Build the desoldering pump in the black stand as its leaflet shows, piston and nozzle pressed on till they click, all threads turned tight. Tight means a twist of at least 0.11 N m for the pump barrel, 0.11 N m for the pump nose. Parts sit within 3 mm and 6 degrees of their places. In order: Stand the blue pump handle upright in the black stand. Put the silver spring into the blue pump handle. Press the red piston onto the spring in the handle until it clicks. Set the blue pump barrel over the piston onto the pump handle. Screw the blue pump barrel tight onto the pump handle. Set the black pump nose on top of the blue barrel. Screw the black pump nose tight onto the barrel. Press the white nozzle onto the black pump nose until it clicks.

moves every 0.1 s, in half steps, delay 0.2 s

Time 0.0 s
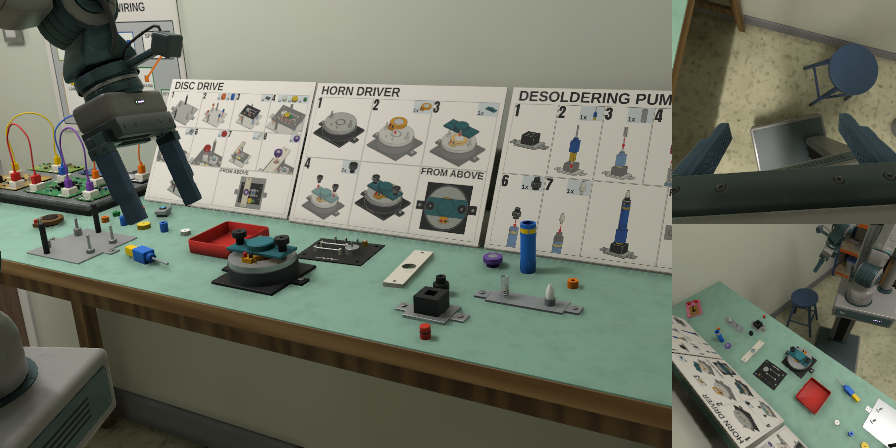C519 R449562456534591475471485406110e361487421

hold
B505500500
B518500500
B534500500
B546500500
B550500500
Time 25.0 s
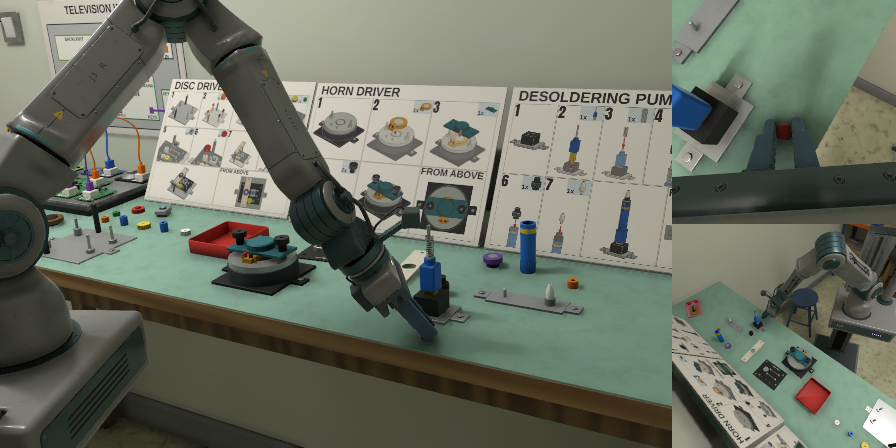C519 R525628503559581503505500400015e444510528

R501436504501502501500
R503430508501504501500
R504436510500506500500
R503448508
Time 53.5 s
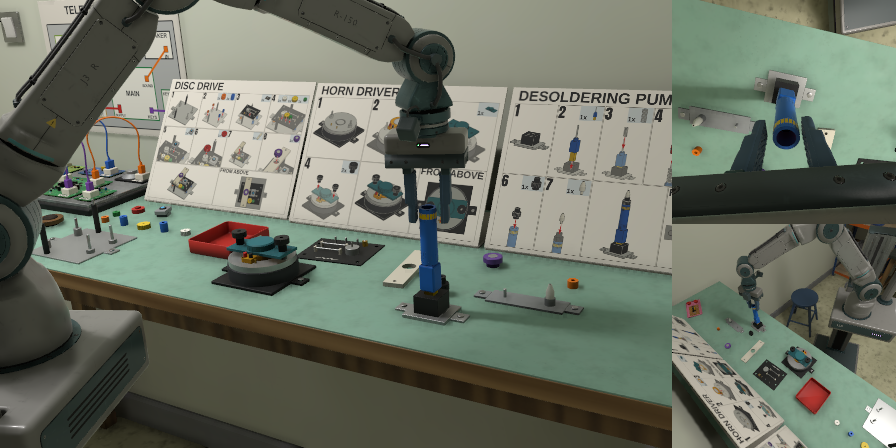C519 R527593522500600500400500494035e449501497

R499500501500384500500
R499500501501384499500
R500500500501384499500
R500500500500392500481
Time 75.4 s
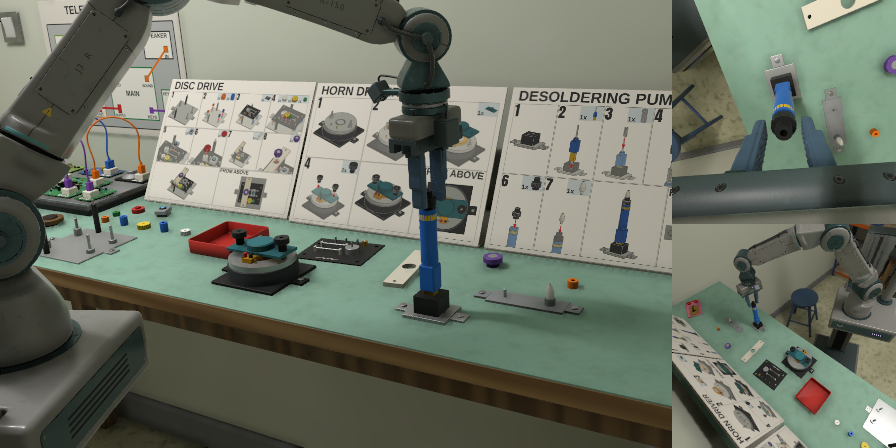C519 R527586522501600500538500592035e443501511

R500500500499382501500
R500500500500382500500
R500500500500382500500
R499500501500382500500
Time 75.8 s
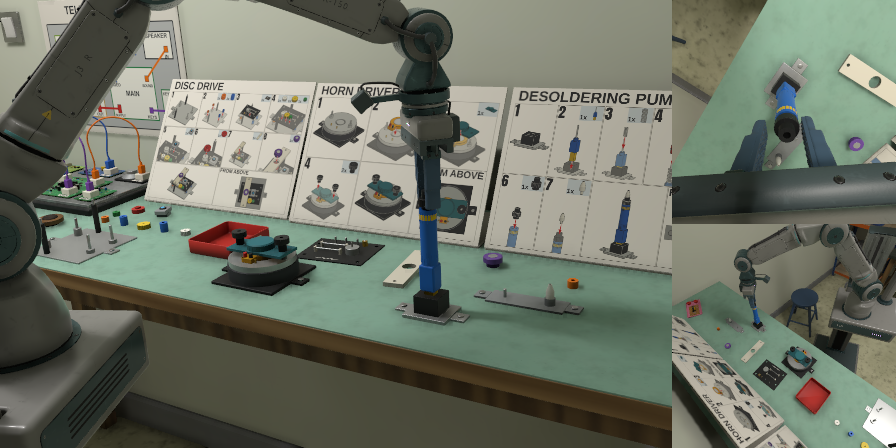C519 R527586522500600500463500593035e445500506

R500500503500382500500
R500500500500382500500
R500500500500382500500
R499500501500382500500
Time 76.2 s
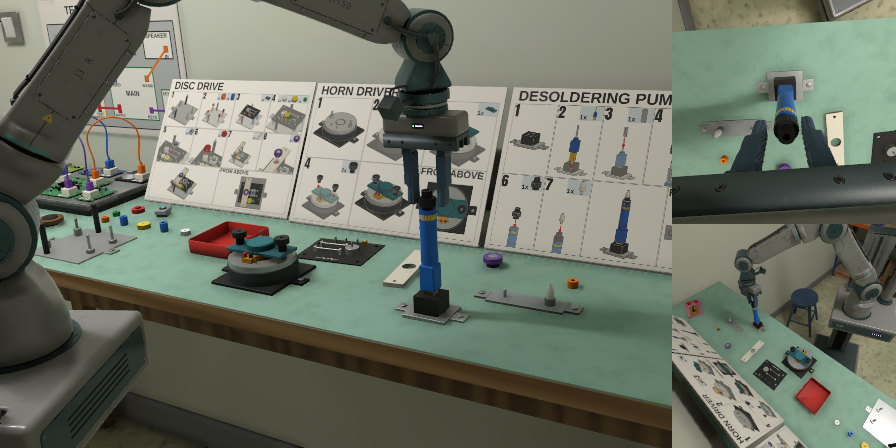C519 R527586522500600500402500520035e446500500

R499500501500382500500
R500500500500382500500
R500500500500382500500
R500500500500382500500
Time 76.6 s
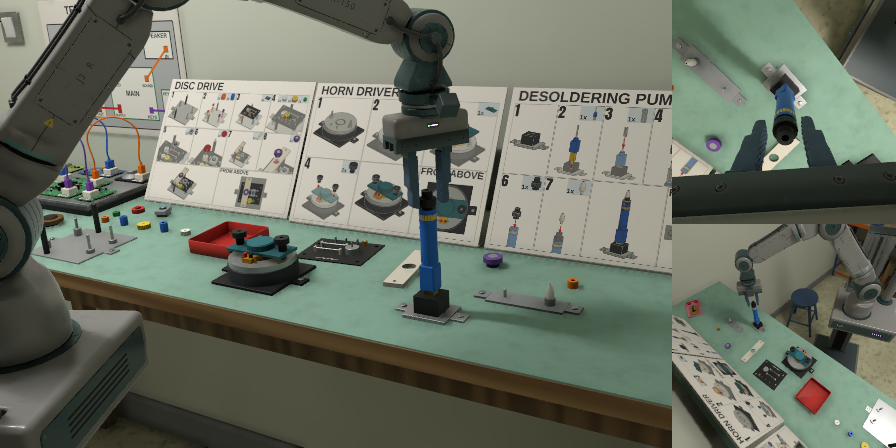C519 R527586522500600500422500437035e448500494

R500500500501382499500
R500498500501382499500
R499498501500390500481
R499500501500432500500
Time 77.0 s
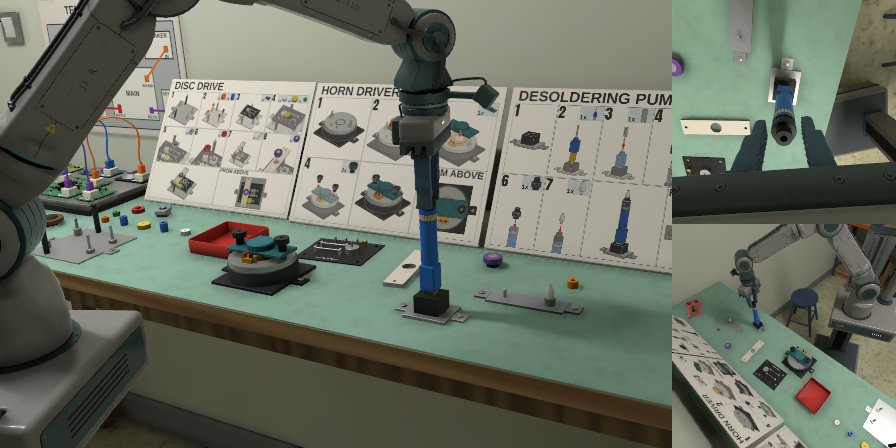C519 R527586522500600500498500400035e450501489

R500500500500476500500
R500500500500496500500
hold
hold
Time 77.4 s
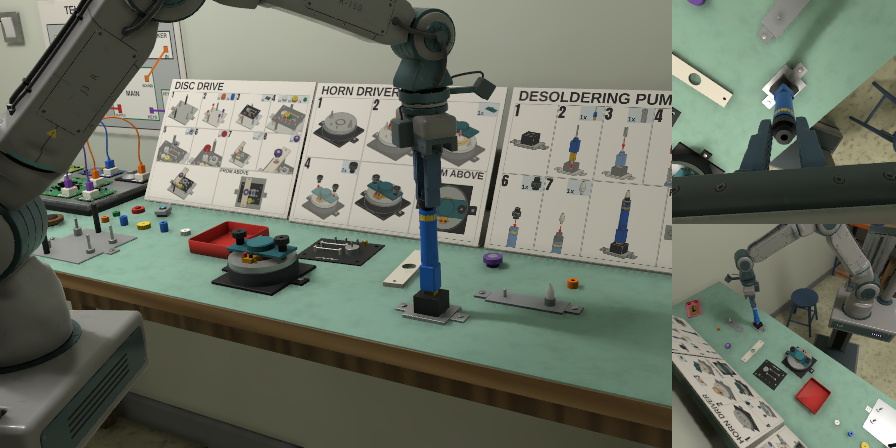C519 R527586522500600500529500404024e451501487

R500502500500550500500
R500502500500598500500
R500502500500616500500
R500502500500618500500
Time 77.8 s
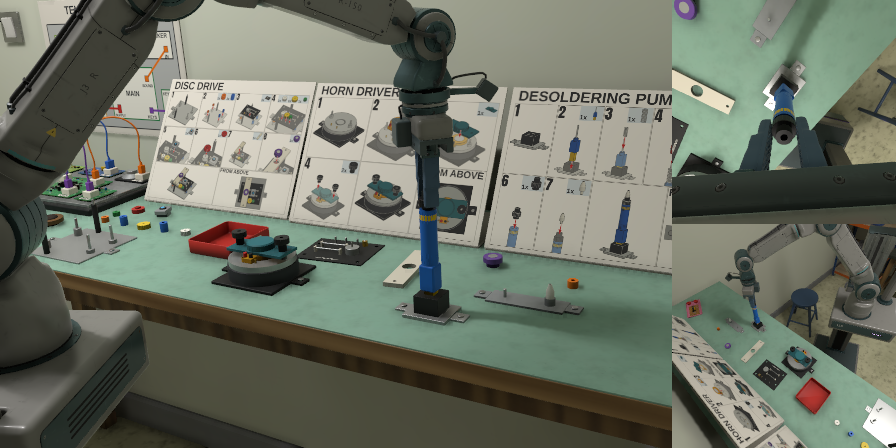C519 R527586522500600500484500401024e450501489

R500502500500620500500
R500502500500618500500
R501502499500618500500
R501502499500618500500
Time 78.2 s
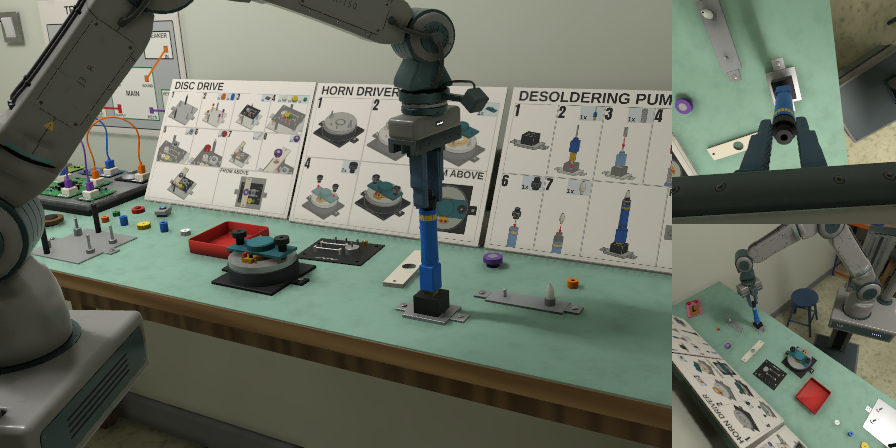C519 R526586522500600500419500441024e448500495

R501502499500618500500
R501502501499618499500
R503502500499618499500
R501502499499618499500
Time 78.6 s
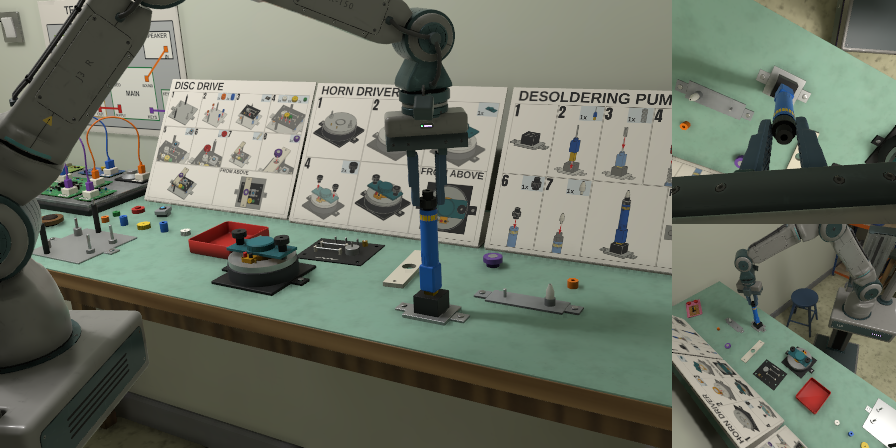C519 R526586522500600500403499524024e446500501

R501502499500620500500
R501502499500620500500
R501502499499618499500
R501502499499618499500
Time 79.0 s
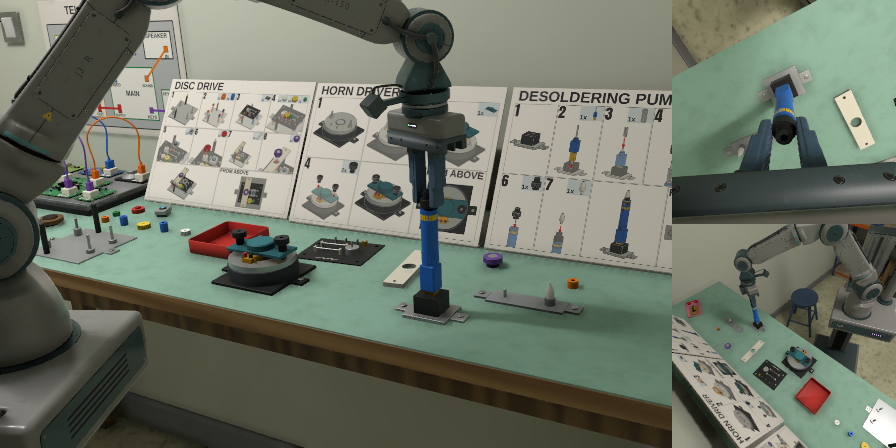C519 R527586522499600500468499595024e445500507

R501502499499618499500e496504521
R501502499500618500500
R501502499500618500500
R500502500500618500500
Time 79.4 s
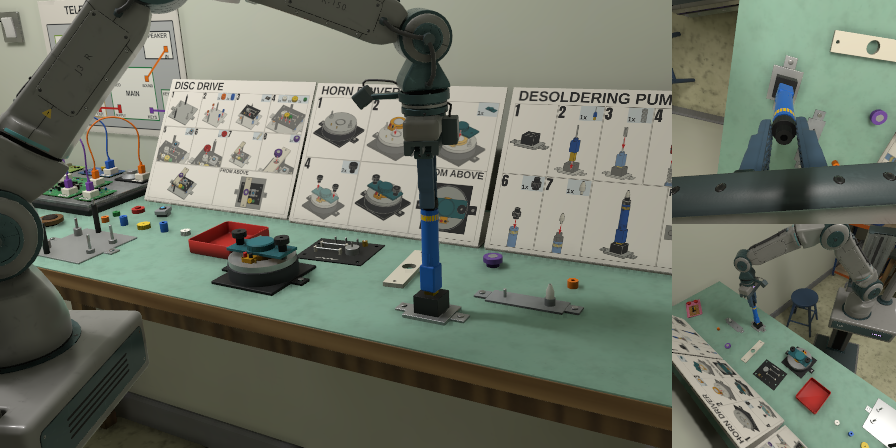C519 R527586522500600500542500591024e444501512

R500502500499618499500
R501502499499618499500
R501500499501618499500
R501500499500618497500
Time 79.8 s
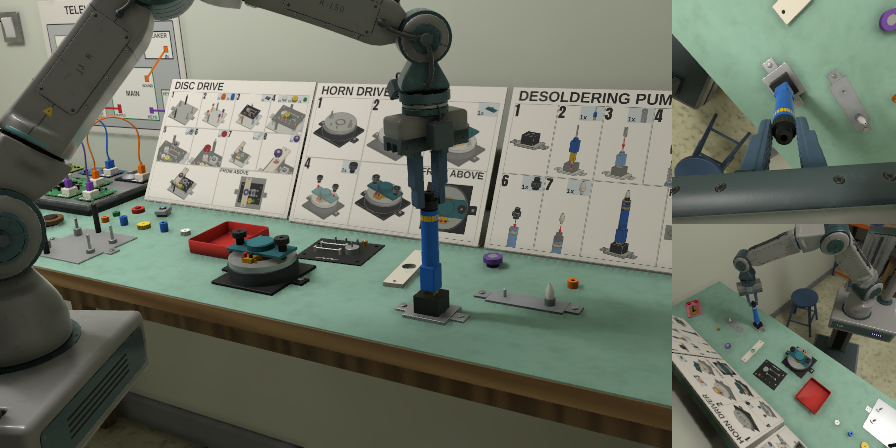C519 R526586522499600500599501514024e443503518

R501500499500618497500
R503500500500618497500
R501500499499620499500
R501500499499620499500
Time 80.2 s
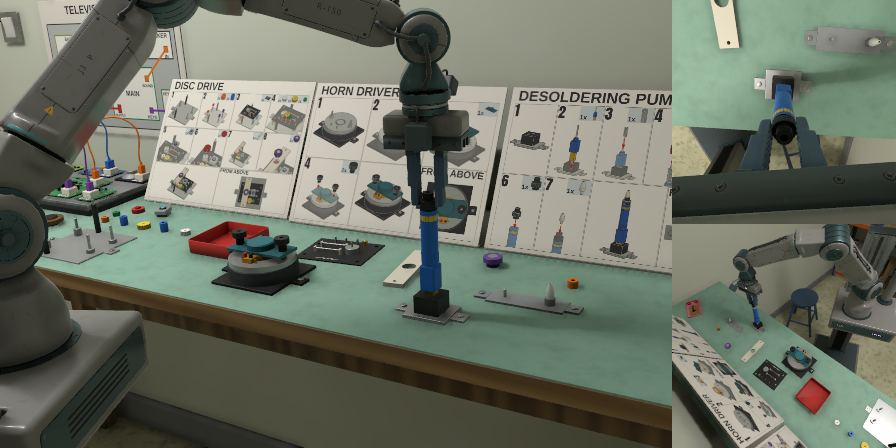C519 R527586522499600501581501442024e442506525

R501500499499618499500
R501500499499610499500
R500500500499570499500
R500500500
